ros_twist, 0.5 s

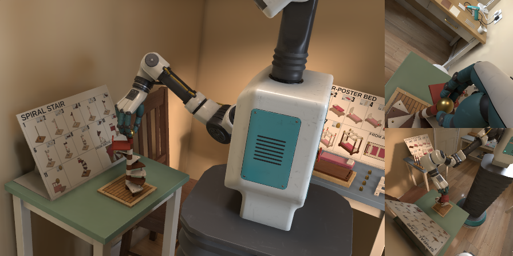R 481 -333 234, -1 1 -100, 26 97 0, 19, tips 15 29 124, 24 62 125, 6 64 125, -10 42 59, -21 40 54. Base. Camera -84 852 872, 26 -87 -42, -94 -33 10

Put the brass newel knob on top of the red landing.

twist: {linear: {x: 0.003, y: 0.001, z: 0.000}, angular: {x: -0.01, y: 0.00, z: -0.55}}
gripper: {position: 0.004}
thumb: {thumb_x: 0.000, thumb_y: 0.008, thumb_z: -0.003}
index: {index_x: -0.001, index_y: -0.004, index_z: -0.001}
middle: {middle_x: 0.000, middle_y: -0.005, middle_z: -0.002}
ring: {ring_x: 0.000, ring_y: 0.000, ring_z: 0.000}
little: {little_x: 0.001, little_y: 0.000, little_z: -0.003}
cmd_vel: {linear: {x: 0.000, y: 0.000}, angular: {z: 0.000}}
